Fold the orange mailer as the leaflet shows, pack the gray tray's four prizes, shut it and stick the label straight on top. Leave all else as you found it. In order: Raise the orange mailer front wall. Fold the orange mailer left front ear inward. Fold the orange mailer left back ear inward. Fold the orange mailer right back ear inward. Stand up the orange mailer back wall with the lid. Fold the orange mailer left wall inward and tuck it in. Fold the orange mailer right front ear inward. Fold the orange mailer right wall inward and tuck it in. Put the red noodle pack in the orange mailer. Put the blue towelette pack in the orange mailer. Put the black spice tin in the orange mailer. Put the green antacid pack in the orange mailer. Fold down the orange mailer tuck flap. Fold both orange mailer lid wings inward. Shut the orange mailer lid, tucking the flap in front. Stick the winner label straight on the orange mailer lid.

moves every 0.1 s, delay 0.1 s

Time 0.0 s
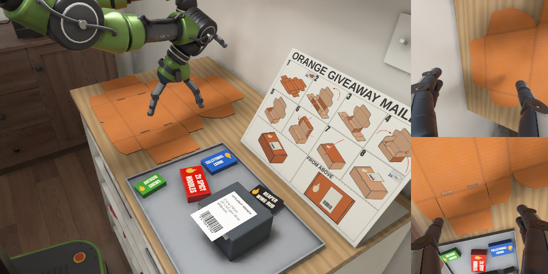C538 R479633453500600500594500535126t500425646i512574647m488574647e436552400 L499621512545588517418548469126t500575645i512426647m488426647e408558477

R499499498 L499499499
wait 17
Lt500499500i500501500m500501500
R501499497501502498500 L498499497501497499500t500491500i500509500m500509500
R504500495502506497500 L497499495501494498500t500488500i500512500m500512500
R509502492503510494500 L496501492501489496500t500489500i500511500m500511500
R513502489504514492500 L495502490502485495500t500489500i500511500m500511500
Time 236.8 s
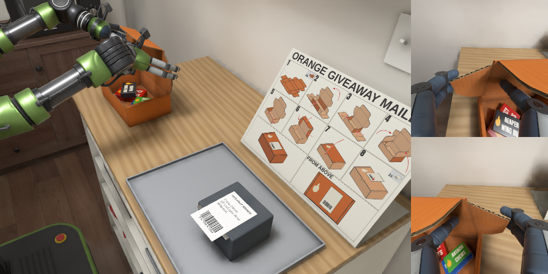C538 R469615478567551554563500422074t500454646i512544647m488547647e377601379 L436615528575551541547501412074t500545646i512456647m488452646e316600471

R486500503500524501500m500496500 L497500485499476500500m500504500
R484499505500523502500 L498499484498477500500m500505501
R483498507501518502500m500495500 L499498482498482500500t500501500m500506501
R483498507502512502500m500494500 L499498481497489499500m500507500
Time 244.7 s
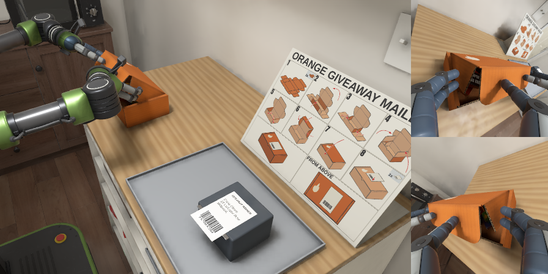C538 R440623468524550583576544452073t500454646i512545647m488544647e365600372 L415623506587548488513454412074t500547645i512456646m488455647e310600462

R494494502493508494500 L494494505485499492500
R492493502491509493500 L493492506482499490500
R492492502491510492500t500500499 L492492507480499489500
R492492502491511492500 L492492507480499489500
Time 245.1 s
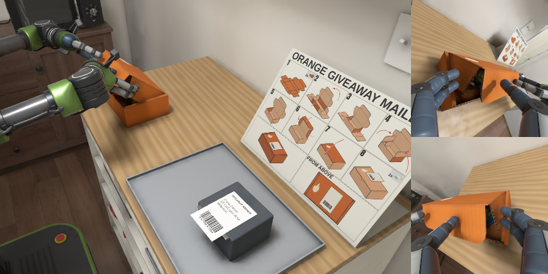C538 R439620469536556575573532440073t500455646i512545647m488544647e360599367 L413620508592535480508436424073t500546645i512456646m488455647e312600463

R492492502491511492500 L493491506481499490500
R493493501492510493500 L496488504485499494500
R494494501494509495500 L499485501490500500500
R495496500496508497500t500500501 L503480498498500508500
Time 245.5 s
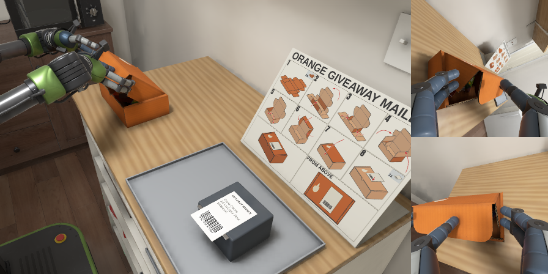C538 R437618469548559565568521430073t500454645i512545647m488544647e359598363 L412617510594523475502422437073t500546645i512456646m488455647e313600464

R496498499498508499500 L507476495504500514500
R496499498499507500500 L509473494509501518500
R497499498499507500500 L510472493511501520500
R497500499499506501500 L511472493512501520500
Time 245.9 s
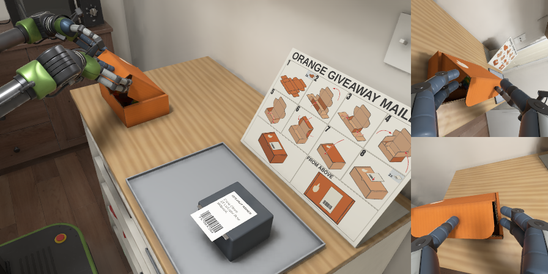C538 R436618469555560558561518423073t500454646i512545647m488544647e359597359 L415608508587543476517429432073t500546645i512456646m488455647e312600464

R497500499499506501500 L512473493511501521500
R497500499499507501500 L514476493511501521500
R497500499499507501500 L516479494511501521500
R497500499499507501500t500501500 L521487495512501521500
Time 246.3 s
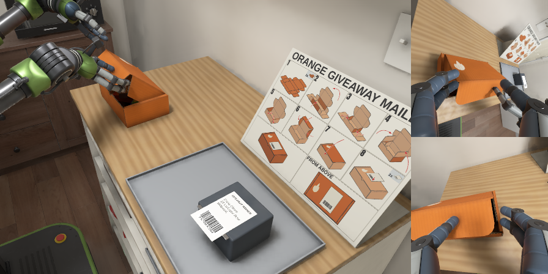C538 R435618469559561553555518418073t500454646i512545647m488544647e359597357 L418601506575564482530443424073t500546645i512456646m488455647e315600468

R497500499499507501500 L525494497512501520500
R497499499499507502500 L529499497512501521500
R497499499499507502500 L530502498511501521500
R497499499499507502500 L531504498511501521500
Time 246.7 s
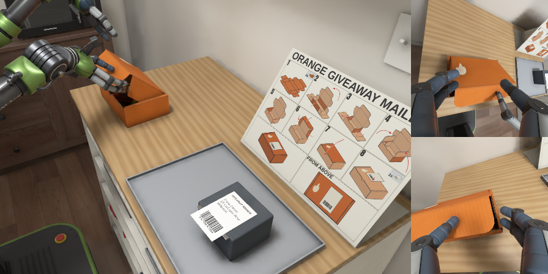C538 R434618468562563546547518413073t500454646i512545647m488544647e361596355 L428600506553584493542466416073t500546645i512456646m488455647e329600480

R497499499499508501500 L531507498511501521500
R496500498499509502500 L531514498511501520500
R496500498499509502500 L531522499511501519500
R495499499499510503500 L530533501510501518500
